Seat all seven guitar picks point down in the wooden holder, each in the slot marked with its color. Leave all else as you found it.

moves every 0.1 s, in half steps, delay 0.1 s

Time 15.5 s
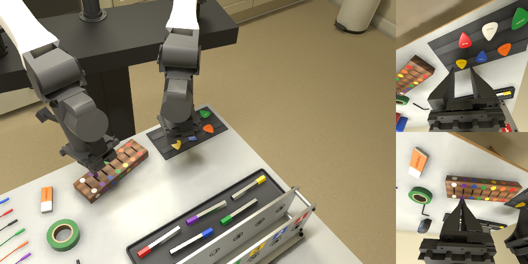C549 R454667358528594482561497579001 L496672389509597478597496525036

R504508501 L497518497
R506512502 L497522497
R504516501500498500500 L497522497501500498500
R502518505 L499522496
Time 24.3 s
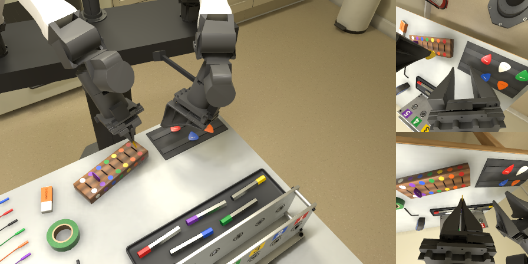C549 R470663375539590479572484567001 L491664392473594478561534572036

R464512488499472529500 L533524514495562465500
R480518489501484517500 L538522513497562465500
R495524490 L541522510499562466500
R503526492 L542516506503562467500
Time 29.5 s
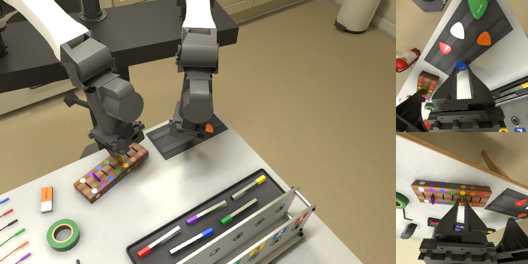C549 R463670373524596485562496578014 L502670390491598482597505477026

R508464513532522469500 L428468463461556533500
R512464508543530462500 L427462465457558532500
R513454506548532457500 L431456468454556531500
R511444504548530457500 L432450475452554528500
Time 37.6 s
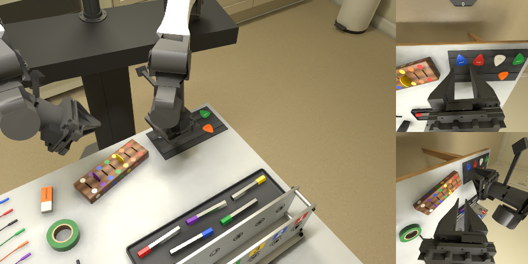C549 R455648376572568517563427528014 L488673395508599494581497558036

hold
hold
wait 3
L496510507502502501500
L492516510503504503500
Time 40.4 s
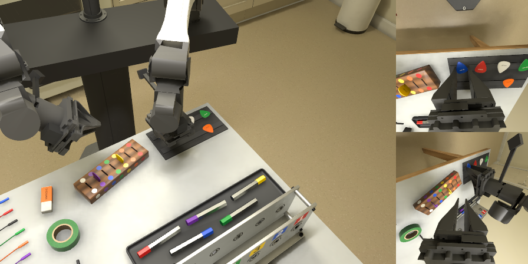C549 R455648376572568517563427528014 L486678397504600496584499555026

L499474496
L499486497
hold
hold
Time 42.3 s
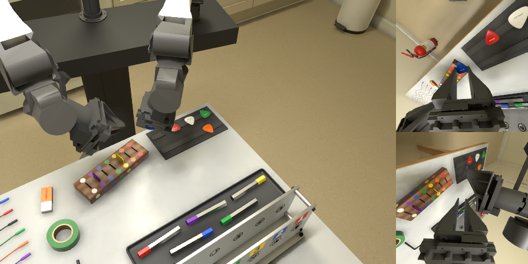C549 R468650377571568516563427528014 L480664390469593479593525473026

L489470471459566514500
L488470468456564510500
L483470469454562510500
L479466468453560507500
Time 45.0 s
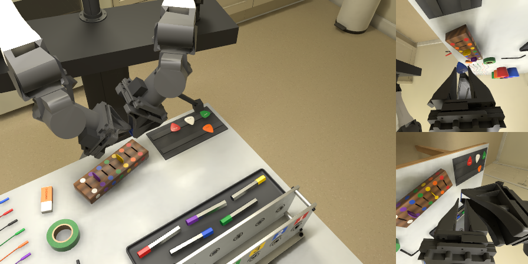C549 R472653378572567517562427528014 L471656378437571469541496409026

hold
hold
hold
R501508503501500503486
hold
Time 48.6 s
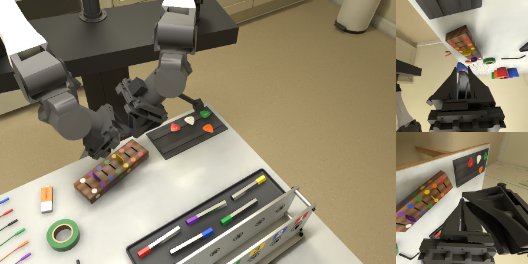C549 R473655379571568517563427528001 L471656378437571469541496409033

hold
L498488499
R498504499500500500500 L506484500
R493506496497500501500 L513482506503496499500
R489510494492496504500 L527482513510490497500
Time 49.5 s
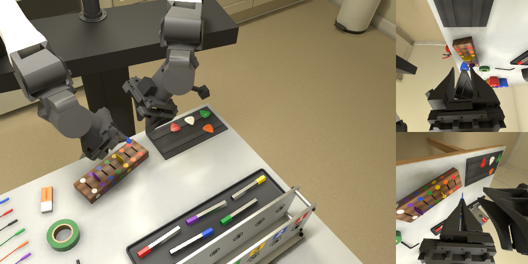C549 R468660375563578506567443548001 L479657384447580471560511421036

R459512459436474533500 L533530541541442486500
R459506459439472536500 L536530542539440486500
R464502462448474535500 L537528540537438483500
R475504468461480527500 L533528541536438483500
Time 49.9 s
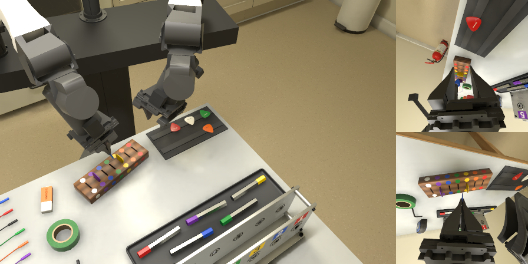C549 R460663368546587484565479573001 L484662391464590476584520450036

R484510478475488517500 L533526539532438479500
R494518485489494509500 L532524536529438478500
R501518490495498502500 L535526535527436477500
R504518493 L533528532525436477500
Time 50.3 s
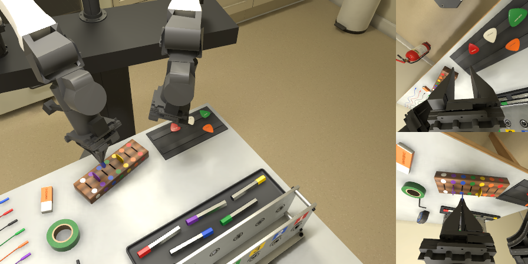C549 R457665363537589474561497579001 L490666398486598484599513493036

R505514498 L529530527520444477500
R504512501 L521532518515458482500
L513528506508472488500
L507524498503486492500
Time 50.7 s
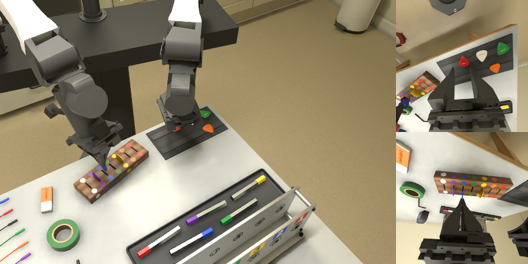C549 R458666363538589473561498579001 L495672403503600495596498528036

L506516494
L506510496
hold
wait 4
R500510500 L502512501
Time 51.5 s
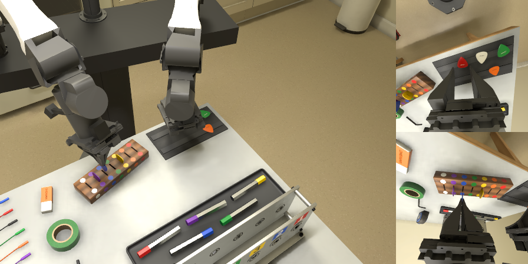C549 R458666363538589473561498579001 L496673402505600495595497530036

R500512500 L501516503502498501500
R501514504 L502522505
R499514504 L502524505
R499516504501500503500 L501526503
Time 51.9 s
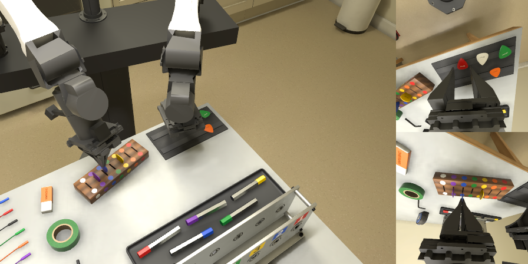C549 R458668363538589473561498579001 L496676402505600495595497531036

R499516504 L502524501
R499516502 L504520499
R501520503 L502518501502500501497
R501520503
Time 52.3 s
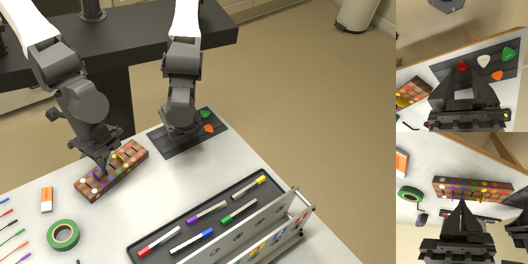C549 R458670363537589474561498579001 L496678402505600495595497531033

R499520502 L501516503503500499497
R499516502
R501514503 L504516501502498501497
R499516502
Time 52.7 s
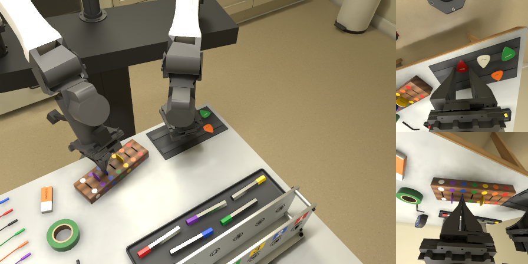C549 R458672363538589473561498579001 L496678402505600495595497531027

L501514503503500499497
L501500503
L503486503
L502478501
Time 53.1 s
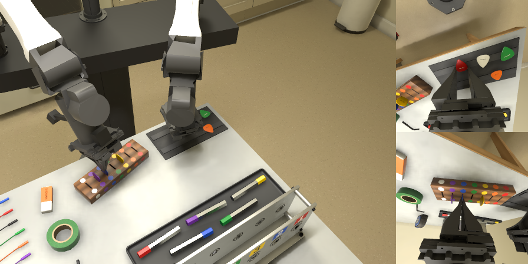C549 R458672363538589473561498579001 L496677402505600495595497531026

L502476501
L503482499
L503490499
hold
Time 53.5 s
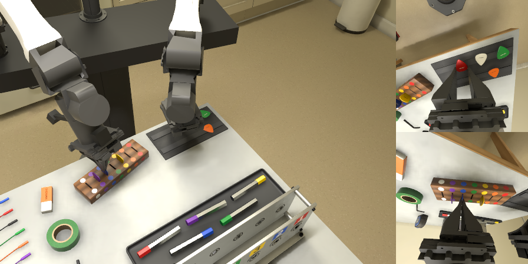C549 R458672363538589473561498579001 L496674403505600497595496531026

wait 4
R501516503499500502513
hold
hold
hold
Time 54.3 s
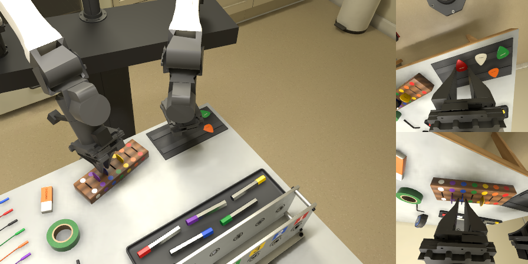C549 R458672363537589473561499579014 L496674403505600497595496531026

R499510504502500501500 L501490496497502501500
R498504506 L501484496497504503500
R497494508 L497476497496516507500
R494478504 L496468494493532515500
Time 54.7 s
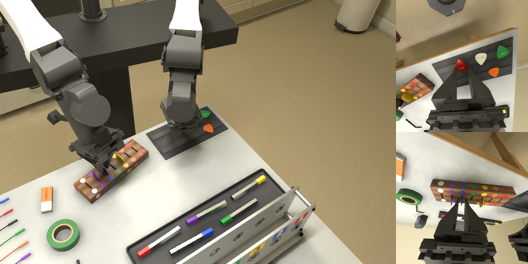C549 R458672363537589473561498579014 L496673403504600496596498529026

R503462510503502497500 L496464492488548523500
R512454515506504489500 L497466490482558528500
R533452526515510480500 L496468488476564528500
R557454543529518470500 L494470485472568526500
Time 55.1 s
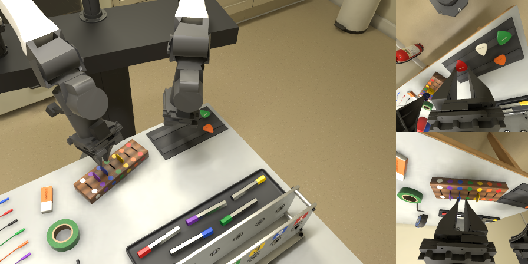C549 R460666367541588478563490577014 L495667401483598488598516489026

R572456554542524464500 L493470483466566524500
R581450566551526460500 L494470481463566523500
R583446573557526462500 L494466481459564520500
R577444573560524468500 L493464477454564518500
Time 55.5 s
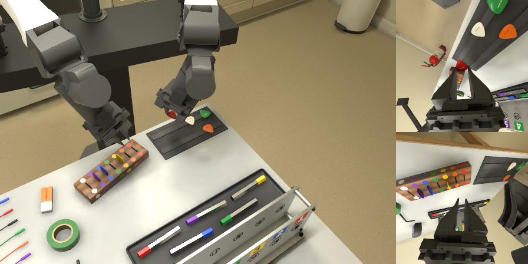C549 R474656378560580496567452556014 L493662397460589479580522444026

R565454564555518474500 L491462476450562517500
R550470551544512481500 L492460474451558515500
R536488536531508489500 L489464475454550512500
R525500521 L486474480461538508500
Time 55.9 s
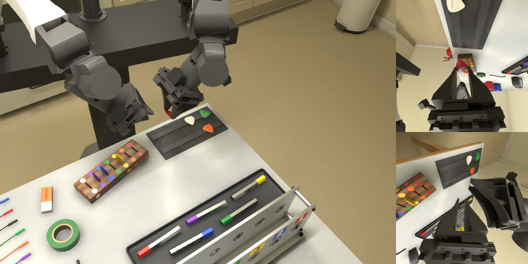C549 R484650388571570511564430532014 L492656393443577472553508415026

R516506510 L483486488473526506500
L485494493
L493498496
hold
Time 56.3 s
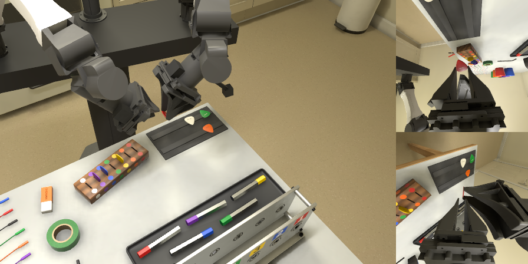C549 R486650390572569513563428529014 L489654391437571470539496408026

L496494499
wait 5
R508506503501500498500
R511508504503500499500
R515514507
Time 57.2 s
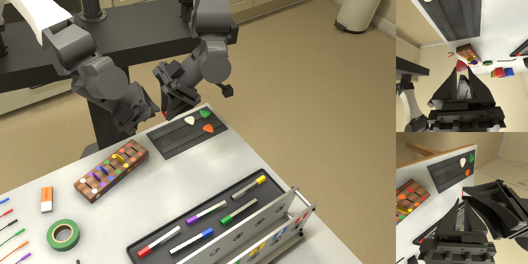C549 R487650390572568513563428529014 L489654390437571470539496408026

R514518509
R514520509502498501500
R515518507
R513516505
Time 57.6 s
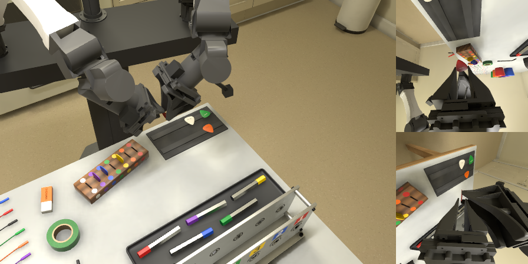C549 R489653391572568515563428528014 L489654390437571470539496408026

R511512504
hold
hold
hold
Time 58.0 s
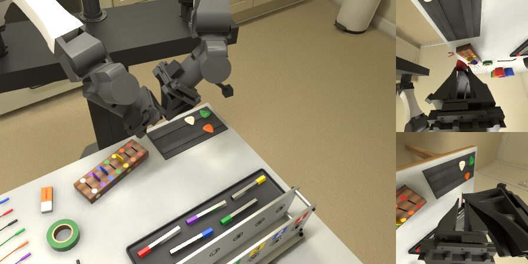C549 R490654392572568515563428528014 L489654390437571470539496408026

R504504501500500500486
hold
hold
hold
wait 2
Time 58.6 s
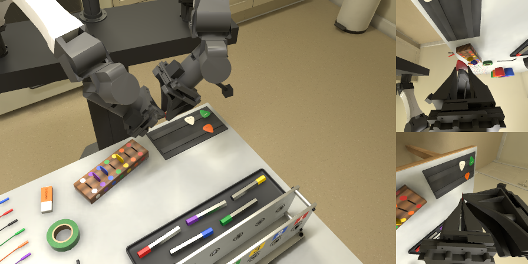C549 R490654392572568515563428528001 L489654390437571470539496408026

L496494499498502499510
hold
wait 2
R502504501 L500492500
R501504498 L506488502
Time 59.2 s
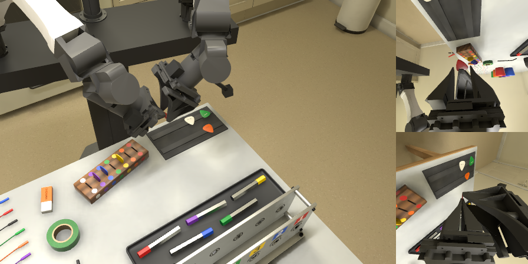C549 R490654392572568515563428528001 L489654391437571470539496408036

R496506499497498501500 L513484506502496501500
R489510496490496503500 L526482511509490499500
R478520490477494511500 L540488514520476498500
R468528487462488519500 L545500515531462496500
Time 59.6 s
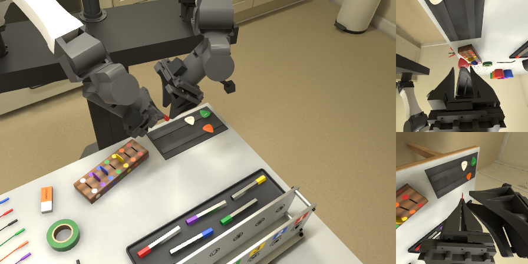C549 R488657391569571512564432534001 L493653393439574470545502411036

R459524478447482526500 L542518519540450495500
R453518476438476532500 L538534524545444492500
R449510476439472536500 L536538525546440490500
R443506476441470537500 L533536526544436490500
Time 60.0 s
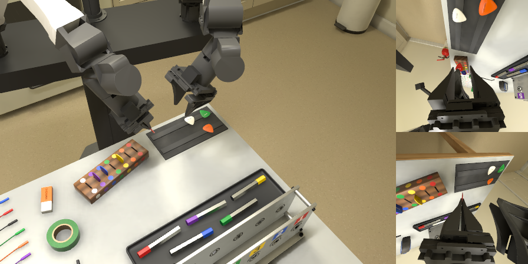C549 R479662386553585491568465564001 L501657397454584473574520436036

R446506478452474534500 L532530524540434488500
R460510480465480528500 L533526522538434488500
R481516483477488518500 L534524518534432486500
R495524490489494509500 L532526517532432486500
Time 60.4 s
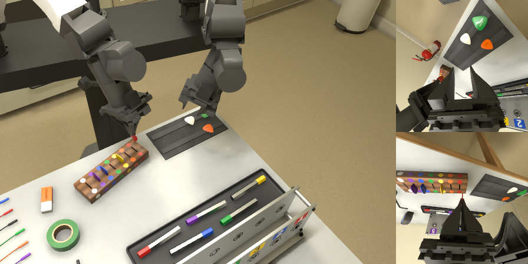C549 R472664382538589475562496579001 L507662401472594479595524481036

R503526492 L530524517529432484500
R506522496 L529524514527430484500
R506516500 L530522510524430481500
L529524508520432479500
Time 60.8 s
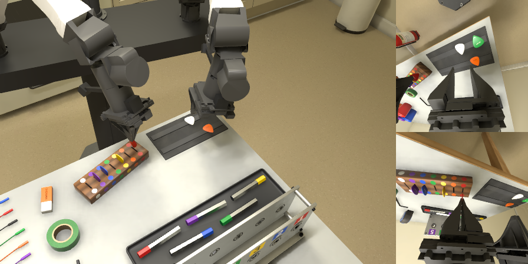C549 R472667381537589474561498579001 L513666404491599488595512530036

R503504499 L526528505515440480500
R503502499 L523532500511452485500
L518532496506468489500
L510526495504484495500
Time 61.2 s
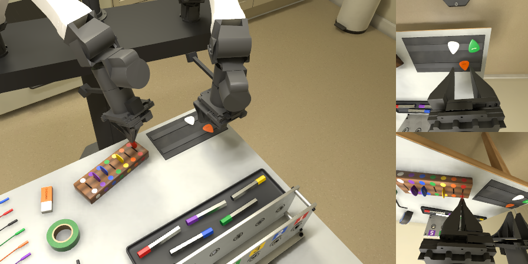C549 R472668381537589474561498579001 L517672404505600495580499560036

L503518497
hold
L504506501501498498500
hold
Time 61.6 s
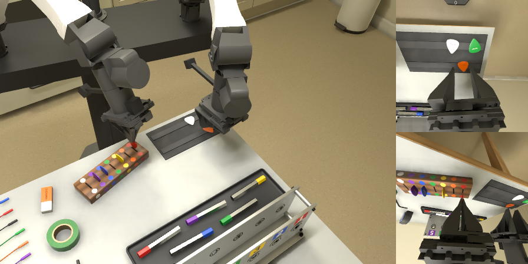C549 R472668381537589474561498579001 L517673404506600496579498562036

hold
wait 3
L501508503
L501514504502498501500
R505504498 L502520507
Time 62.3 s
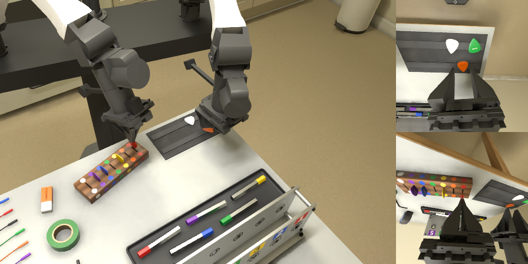C549 R472668381537589474561498579001 L517675404506600496578498562036

R505506498 L501520504
R505508498 L501524503
R504510499 L502522501
R503514499 L502520501
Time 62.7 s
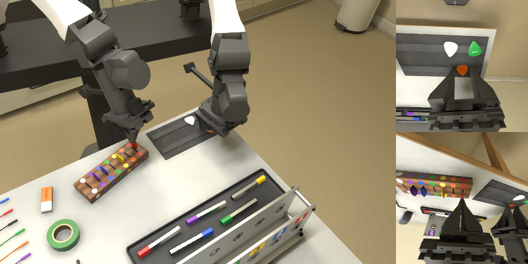C549 R473668381537589474561498579001 L517678405506600497578497563036

R503516499 L502518501500498500497
R502520501500498500500
R499520502
R500518506 L503518503503498499497
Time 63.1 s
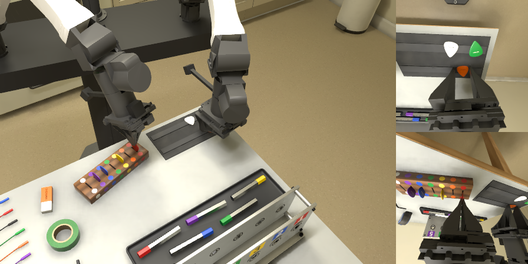C549 R473670380538589473561498579001 L517678404506600496578498563033

R501516504
L505518504502498501497
L503514503
L501502503503500499497
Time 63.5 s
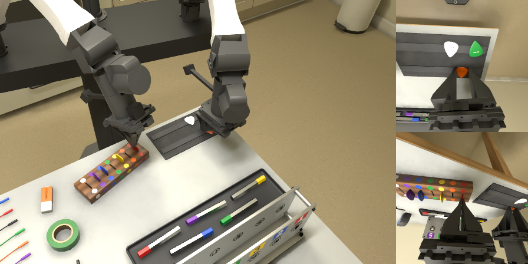C549 R473671381538589473561498579001 L517678404506600496578498563028

L501486503
L504476499501498498497
L503474497
L503480497
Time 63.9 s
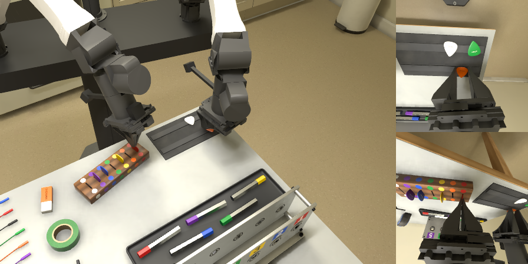C549 R473671380538589473561498579001 L517676405506600498578497563026

hold
hold
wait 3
R499512502500500500513
hold
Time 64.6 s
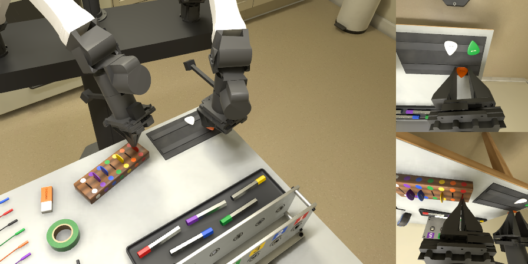C549 R473671380538589473561498579003 L517675405506600498577496563026

hold
hold
R502502501 L499486496497498501500
R499496502 L494480494497494503500
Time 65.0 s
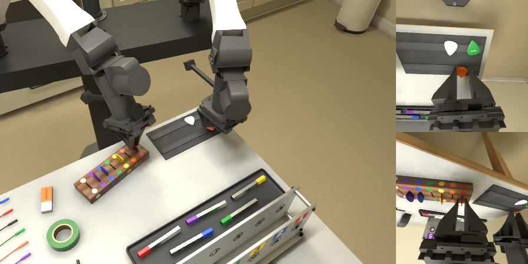C549 R473672381538589473561498579014 L517675405506600498577497563026

R497484503 L477474488492484510500
R494470506 L462476481489468520500
R496458505502504494500 L445476475488454528500
R508454509503512484500 L434476469490446537500
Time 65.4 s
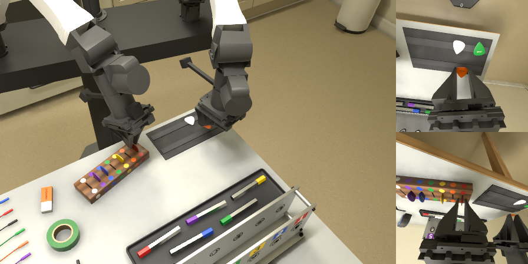C549 R471670381537589474561498579014 L512671402497600494567507574026

R516456510509522473500 L427472465491442544500
R520460509515534461500 L427466465493440546500
R523460508521540452500 L434458471497442547500
R522458510524542447500 L436450476500444551500
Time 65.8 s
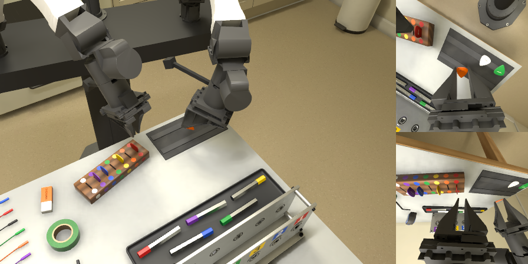C549 R474663383548584473570483570014 L500667397477596485534523591026

R523452512527540446500 L440446477505448553500
R520448515529536445500 L446444479509450554500
R518454515527528452500 L453452482511458548500
R516468514521520463500 L460464486510468539500
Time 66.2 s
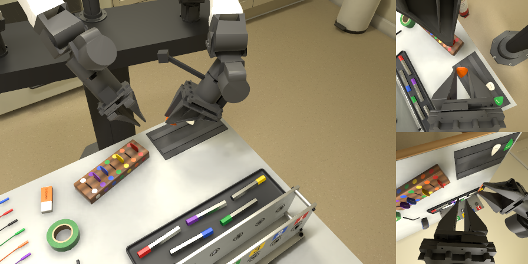C549 R479653386570565471571442540014 L487657391450582473485522596026

R515484511514512477500 L468478489508482526500
R511498506 L475490494504492514500
R506502500 L484496497
hold
